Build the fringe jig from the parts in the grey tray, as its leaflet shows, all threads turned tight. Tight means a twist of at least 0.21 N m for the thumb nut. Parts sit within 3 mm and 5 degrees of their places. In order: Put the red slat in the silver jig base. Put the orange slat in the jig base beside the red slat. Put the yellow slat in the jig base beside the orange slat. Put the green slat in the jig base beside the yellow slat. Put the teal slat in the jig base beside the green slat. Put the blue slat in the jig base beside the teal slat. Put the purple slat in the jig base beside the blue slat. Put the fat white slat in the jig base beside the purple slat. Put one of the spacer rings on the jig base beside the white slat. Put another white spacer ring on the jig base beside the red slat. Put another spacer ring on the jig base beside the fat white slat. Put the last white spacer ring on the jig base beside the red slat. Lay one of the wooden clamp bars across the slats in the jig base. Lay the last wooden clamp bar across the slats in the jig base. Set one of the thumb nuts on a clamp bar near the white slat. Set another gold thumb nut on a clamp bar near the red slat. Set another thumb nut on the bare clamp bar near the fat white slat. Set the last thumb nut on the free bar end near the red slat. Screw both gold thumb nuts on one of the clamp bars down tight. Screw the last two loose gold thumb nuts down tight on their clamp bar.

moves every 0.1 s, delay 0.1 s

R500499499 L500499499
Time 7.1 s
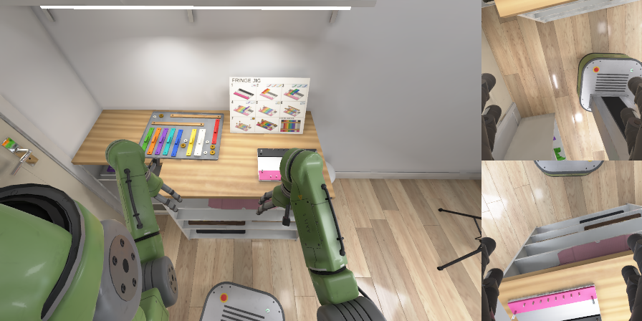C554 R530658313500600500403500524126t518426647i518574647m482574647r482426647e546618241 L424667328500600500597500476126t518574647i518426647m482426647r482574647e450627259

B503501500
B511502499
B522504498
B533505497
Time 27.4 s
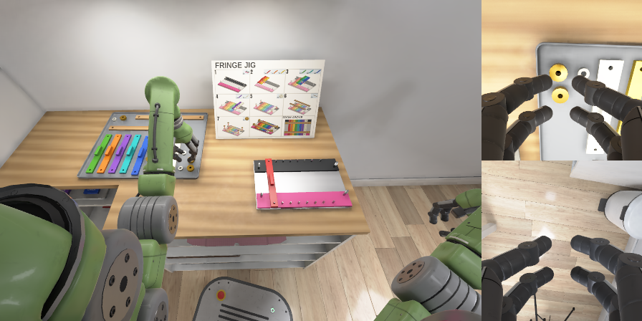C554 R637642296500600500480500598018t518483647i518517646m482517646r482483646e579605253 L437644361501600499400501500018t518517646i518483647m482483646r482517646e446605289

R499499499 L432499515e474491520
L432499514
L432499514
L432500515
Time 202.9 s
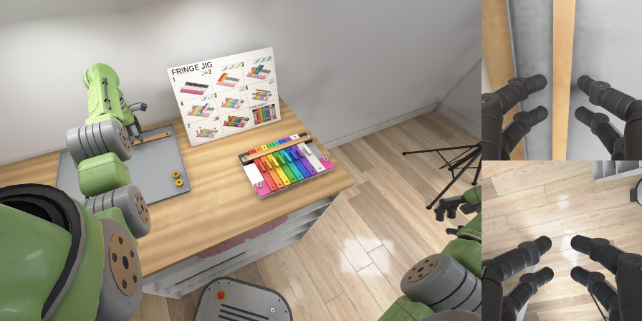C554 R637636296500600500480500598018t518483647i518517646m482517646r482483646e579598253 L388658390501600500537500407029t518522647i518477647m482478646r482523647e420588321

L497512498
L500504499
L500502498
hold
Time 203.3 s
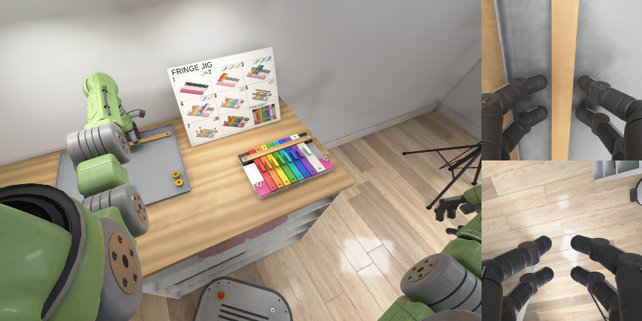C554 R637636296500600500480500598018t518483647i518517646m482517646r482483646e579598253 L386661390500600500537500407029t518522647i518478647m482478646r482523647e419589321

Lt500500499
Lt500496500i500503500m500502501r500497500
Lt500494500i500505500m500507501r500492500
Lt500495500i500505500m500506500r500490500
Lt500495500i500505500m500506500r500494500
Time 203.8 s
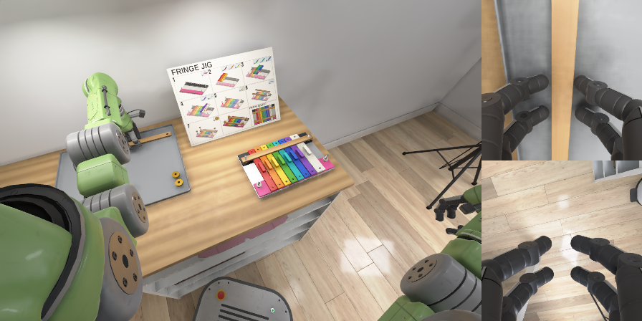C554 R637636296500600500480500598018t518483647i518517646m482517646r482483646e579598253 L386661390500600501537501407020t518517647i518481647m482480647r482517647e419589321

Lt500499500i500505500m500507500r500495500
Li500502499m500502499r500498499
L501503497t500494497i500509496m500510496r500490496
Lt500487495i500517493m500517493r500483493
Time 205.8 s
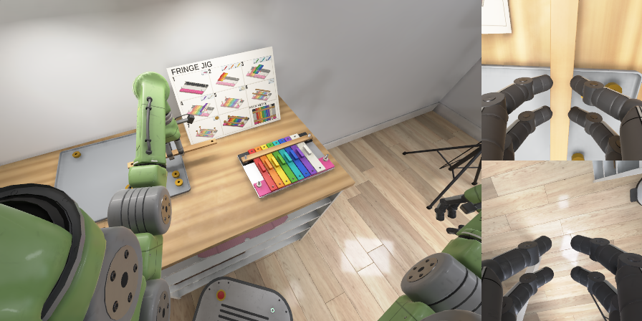C554 R637636296500600500480500598018t518483647i518517646m482517646r482483646e578598253 L445643362499600500538501408016t518515646i518483646m482483646r482515646e450601288

L566500494
L567500496
L567500496
L566500496500499499500
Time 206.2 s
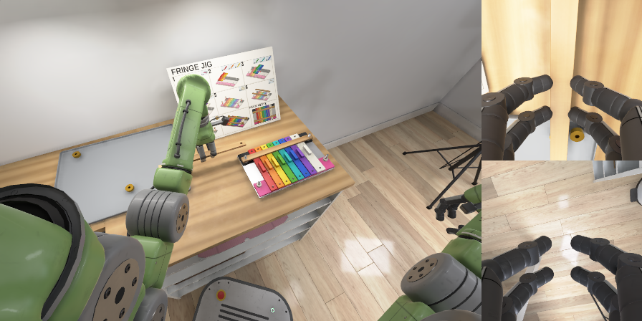C554 R637636296500600500480500598018t518483647i518517646m482517646r482483646e578598253 L476643360499600500538500408016t518515646i518483646m482483646r482515646e458600288

L565500496
L566499497
L565499497
L565499497
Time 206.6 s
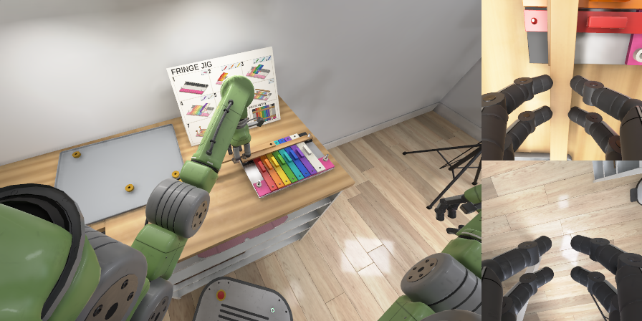C554 R637636296500600500480500598018t518483647i518517646m482517646r482483646e578598253 L504643359499600500539500408016t518515646i518483646m482483646r482515646e469597291

L565500497
L565501497501499499500
L564502497
L558504497
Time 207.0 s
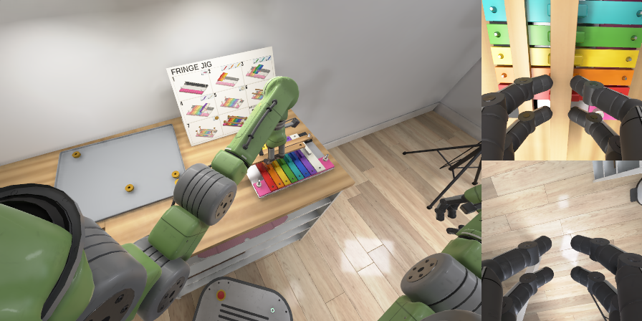C554 R637636296500600500480500598018t518483647i518517646m482517646r482483646e578598253 L527644358499600500540500408016t518515646i518483646m482483646r482515646e483592297

L550505497
L536505498
L523503499
L510501500
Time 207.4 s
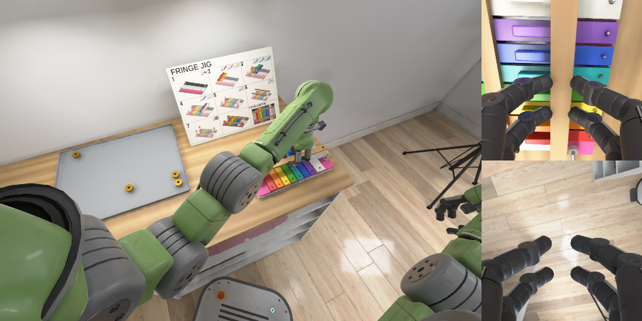C554 R637636296500600500480500598018t518483647i518517646m482517646r482483646e578598253 L544646358499600500540500408016t518515646i518483646m482483646r482515646e493589300

hold
hold
hold
hold
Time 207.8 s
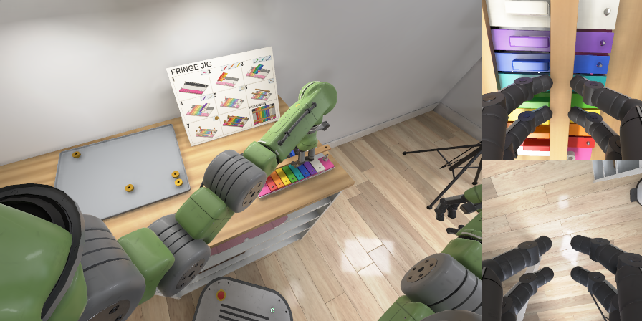C554 R637636296500600500480500598018t518483647i518517646m482517646r482483646e578598253 L545646358500600500540500408016t518515646i518483646m482483646r482515646e493589300

hold
L498499499
L497499499
hold
hold
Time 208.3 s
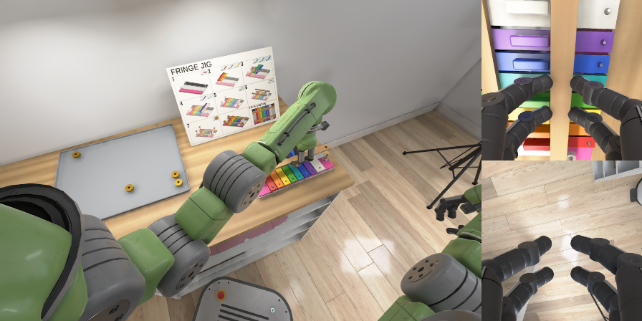C554 R637636296500600500480500598018t518483647i518517646m482517646r482483646e578598253 L544646358500600500540500408016t518515646i518483646m482483646r482515646e493589300

hold
L501500494
L503500489501499500500
L504501486
L504500488502499500500
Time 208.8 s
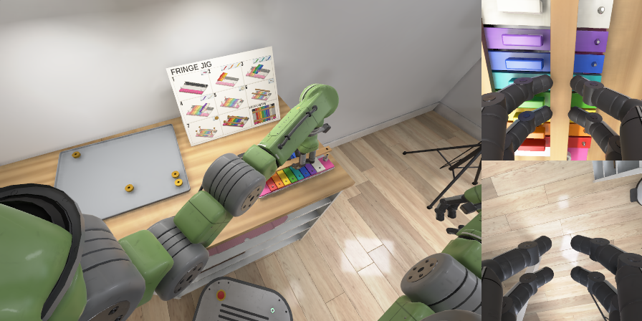C554 R637636296500600500480500598018t518483647i518517646m482517646r482483646e578598253 L546647355500600501541501409016t518515646i518483646m482483646r482515646e493590298

L502501492501500501500
L500502497
L499504500
L499507500
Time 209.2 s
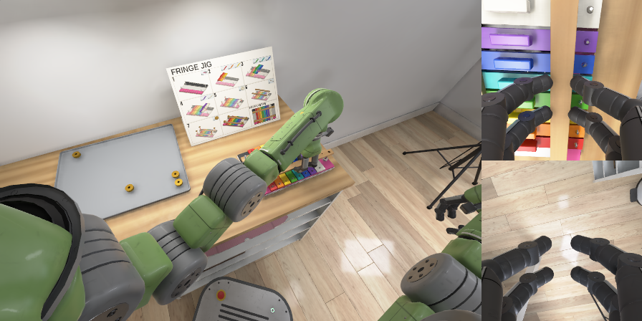C554 R637636296500600500480500598018t518483647i518517646m482517646r482483646e578598253 L547648353499600502541502409016t518515646i518483646m482483646r482515646e493591297

L499509499
L498510499
L498511499
L499510499
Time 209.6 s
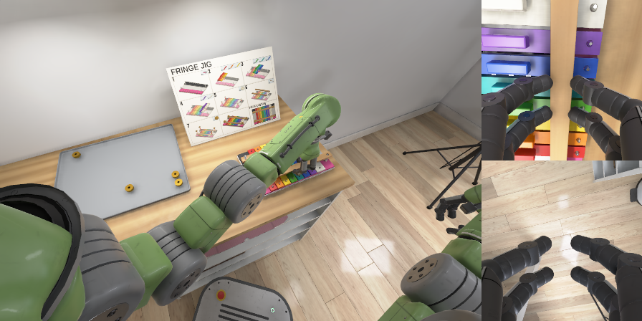C554 R637636296500600500480500598018t518483647i518517646m482517646r482483646e578598253 L546653353499600502541502409016t518515646i518483646m482483646r482515646e493593297

L499508499
L499505499
hold
hold
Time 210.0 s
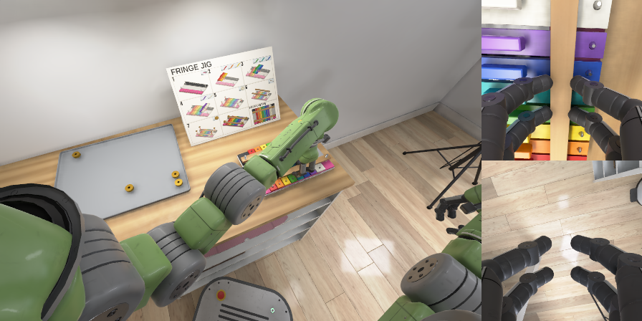C554 R637636296500600500480500598018t518483647i518517646m482517646r482483646e578598253 L547655353499600502541502409016t518515646i518483646m482483646r482515646e493595296

hold
Lt500492497i500511496m500511496r500489496
Lt500499500i500501500m500501500r500499500e500503501
L499498499t500501500i500499500m500499500r500501500
L499497499t500502500i500499500m500499500r500502500
L499495499t500502500i500499500m500499500r500502500
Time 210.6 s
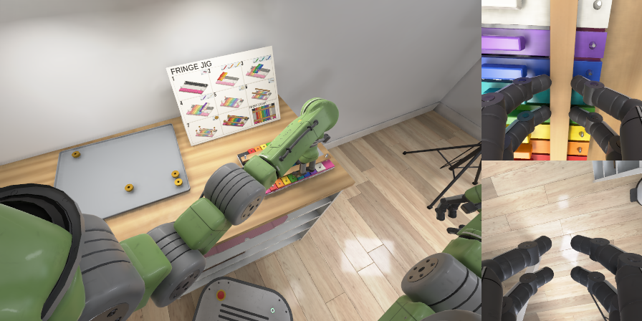C554 R637635296500600500480500598018t518483647i518517646m482517646r482483646e578597253 L547654353499600502541502409020t518517647i518481647m482481647r482517647e493595296

L499492499t500503500i500498500m500498500r500502500
L499485499t500503500r500504500
L499480499t500503500i500498500
L499482500r500503500
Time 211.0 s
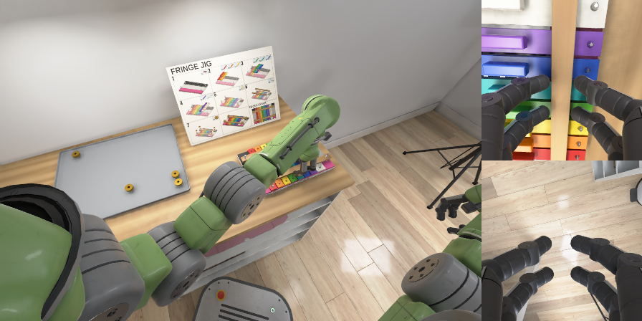C554 R637635296500600500480500598018t518483647i518517646m482517646r482483646e578597253 L547650353499600502541502409025t518520647i518479647m482479647r482520647e493592296

L498488500i500499500
L498492499
L499492499
L499493499
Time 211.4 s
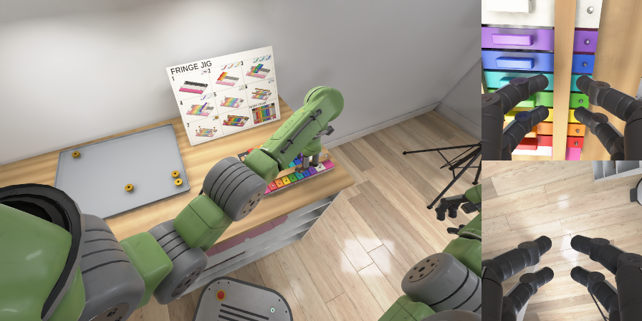C554 R637635296500600500480500598018t518483647i518517646m482517646r482483646e578597253 L546645353499600502541502409027t518522647i518478647m482479647r482522647e493590297

L499495499
hold
hold
hold
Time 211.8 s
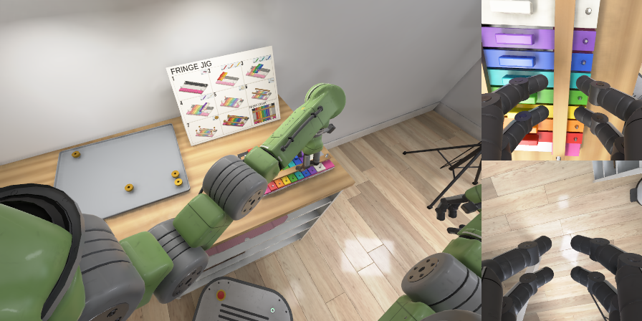C554 R637635296500600500480500598018t518483647i518517646m482517646r482483646e578597253 L547644353499600502541502409027t518522647i518478647m482479647r482522647e493589297

Lt500503501i500497501m500497501r500503501
Lt500515504i500485504m500484504r500515504
Lt500534504i500466504m500466504r500534504
Lt500542501i500455500m500455500r500544500
Lt500536496i500461496m500462496r500538496
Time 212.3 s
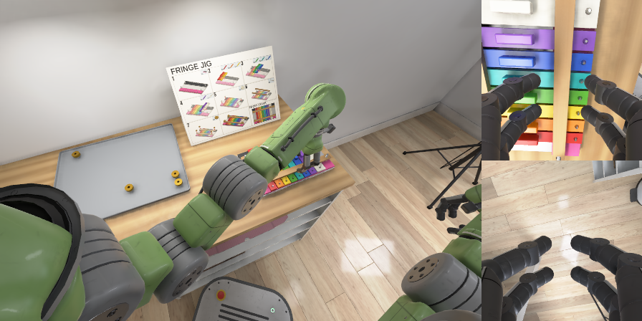C554 R637635296500600500480500598018t518483647i518517646m482517646r482483646e578597253 L547644353499600502541502409072t519545651i518457651m482457652r482543651e493589297

Lt500521495i500477495r500523495
Lt500510497
hold
hold
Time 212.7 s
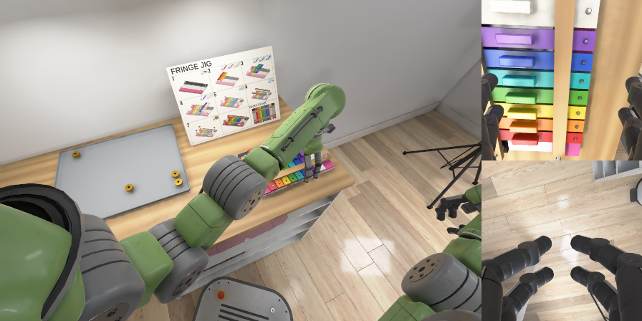C554 R637635296500600500480500598018t518483647i518517646m482517646r482483646e578597253 L547644353499600502541502409126t519574647i518426647m482427647r482573647e493589297

hold
Rt500497501i500503501m500503501r500497501
Rt500483504i500517504m500517504r500483504
Rt500466505i500537505m500537505r500463505
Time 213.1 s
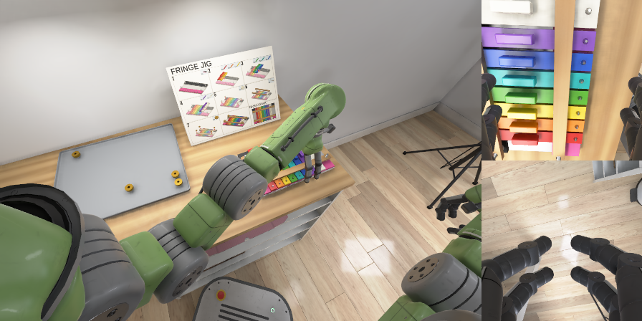C554 R637635296500600500480500598021t518481647i518518647m482518647r482482647e578597253 L547644353499600502541502409126t519574647i518426647m482427647r482573647e493589297

Rt500455501i500548500m500548500r500452500
Rt500462497i500542496m500542496r500458496
Rt500475495
Rt500487496
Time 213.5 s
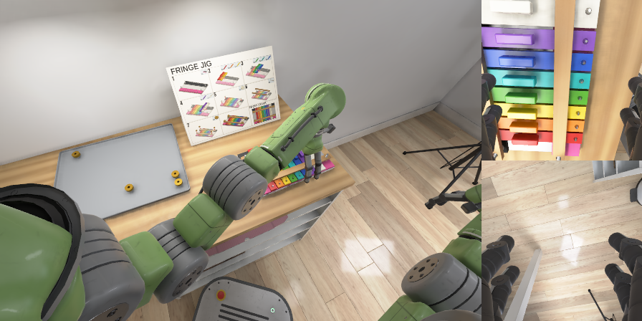C554 R637635296500600500480500598124t518431648i518570648m482570648r482430648e578597253 L547644353499600502541502409126t519574647i518426647m482427647r482573647e493589297

hold
hold
Rt500501500
Rt500512500i500495500m500495500r500505500 L494499500500501500500t500494500i500506500m500505500r500494500
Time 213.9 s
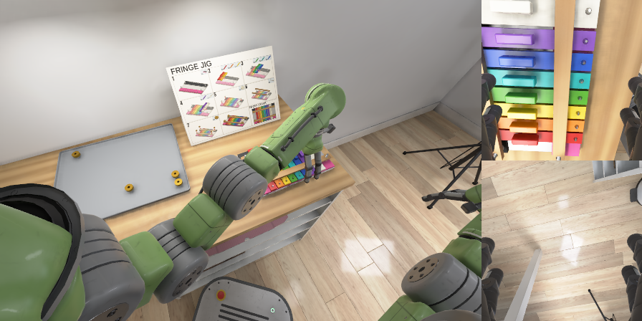C554 R637635296500600500480500598126t518425646i518574647m482574647r482426647e578597253 L547644353499600502541502409126t519574647i518426647m482427647r482573647e493589297

Rt500514500i500489500m500489500r500511500e501499501 L486499501500503500500t500488500i500511500m500511500r500489500e493509500
Rt500511500i500489500m500489500r500511500 L470499502499506501500t500488500i500512500m500511500r500488500
Rt500507499i500490499m500490499r500510499 L452499504499509502500t500490499i500511499m500510499r500489499
Rt500506500i500490499m500490499r500510499 L438498507499512503500t500494500i500511500m500510500r500489500
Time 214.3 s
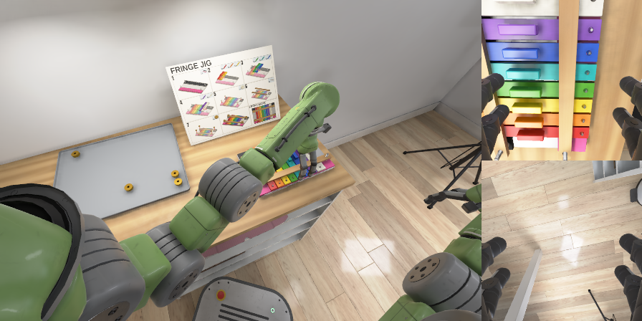C554 R637635296500600500480500598108t518439647i518563647m482563647r482437647e578596253 L538643354498600501535502406108t519562647i518438647m482438647r482562647e486592295

Rt500505500i500489500m500489500r500511500 L431499507498513504500t500495500i500511500m500510500r500488500
Rt500505500i500488500m500488500r500512500 L430499507498513505500t500495500i500512500m500511500r500488500
Rt500506500i500487498m500487498r500512498 L430500507499514505500t500493500i500512498m500511500r500488497
Rt500507500i500488494m500488494r500512494 L430500507499514505500t500492500i500512493m500511496r500488492
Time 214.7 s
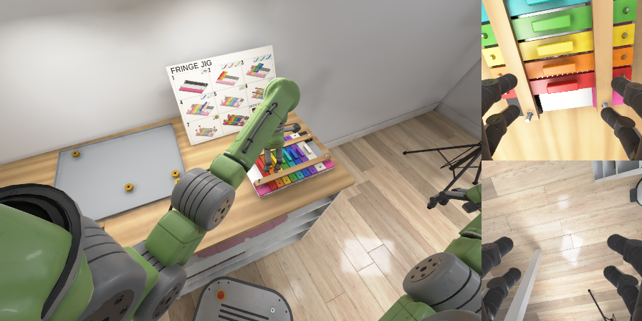C554 R637634296500600500480500598085t518447646i518548646m482548646r482452646e578596253 L508643357493600501515502401085t518554647i518453646m482451647r482546646e474595291

Rt500508500i500487488m500487488r500513488 L430500507499514505500t500492500i500513487m500511491r500487486
Rt500508499i500487486m500487486r500513486 L430499507499514505500t500491498i500512486m500512485r500488487
Rt500508495i500489490m500489490r500511490 L430499507500514505500t500491494i500511490m500511487r500489491
Rt500509491i500491495m500491495r500509495 L429499507500513505500t500491491i500508495m500510492r500497496
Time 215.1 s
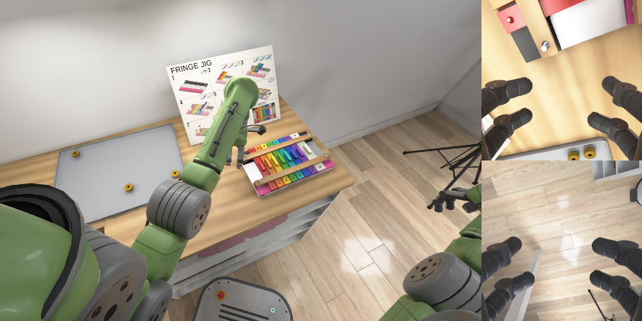C554 R637634296500600500480500598061t518455646i518532634m482532634r482468634e578596253 L483642360488599502497502400060t518544646i518468633m482466636r482531633e463599288

Rt500510488i500498498m500498498r500503498 L430500507500513505500t500491488i500502499m500503497r500497499
Rt500512488i500496499m500496499r500504499 L430500507500514505500t500489489i500503500m500503499r500497500
Rt500510493i500498500m500498500 L431500507501514505500t500490493m500504500
Rt500507497r500502500 L430500507501514505500t500492497
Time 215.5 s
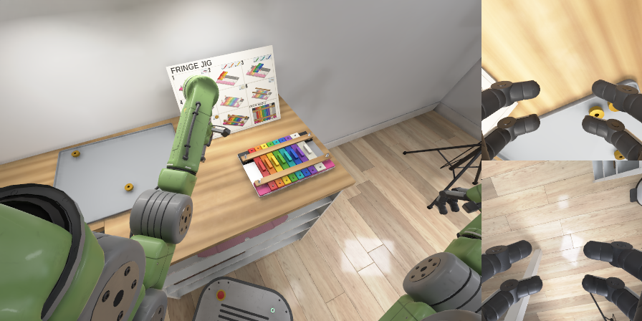C554 R637634296500600500480500598039t518471631i518526630m482526630r482474630e578596253 L451642364483598506475501403040t518530631i518474631m482472631r482526631e454604287

Rt500497504i500496499m500496499r500504499 L430499507501513505500t500502503i500505499m500505499r500496499
Rt500503501i500486494m500486494r500514494 L430499507502513505500t500498500i500501500m500501500r500499500
Rt500498499i500501500m500501500r500500501 L431499507502514504500
Rt500501497i500503502m500503502r500496502 L430499507502514504500
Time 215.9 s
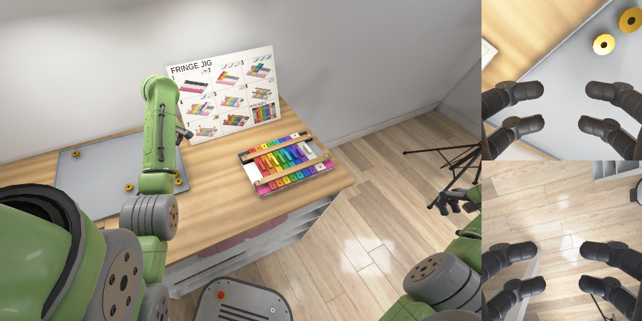C554 R637634296500600500480500598029t518473633i518518628m482518628r482482628e579596253 L422642367479597511457501410034t518527632i518476630m482476631r482524630e446609289

Rt500503497i500505502m500505502r500495502 L430499507502514505500i500499500
Rt500503499i500503501m500503501r500496501 L430499507503514505500
L430499507503514504500
L430499506503513504500
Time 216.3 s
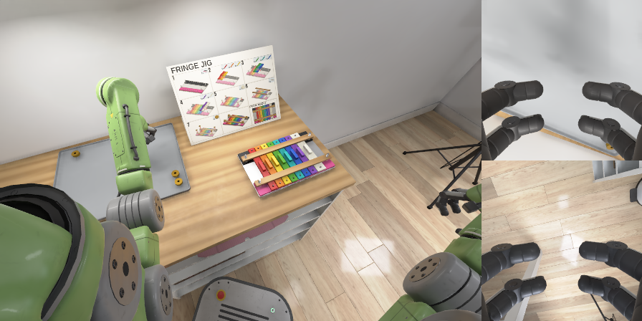C554 R637634296500600500480500598033t518475630i518524630m482524630r482476631e579596253 L394642370477596518440501420034t518525631i518475631m482475631r482524630e435611293

L431499507503513504500
L431499507504514504500
L430499507504514504500
L430502506504514504500
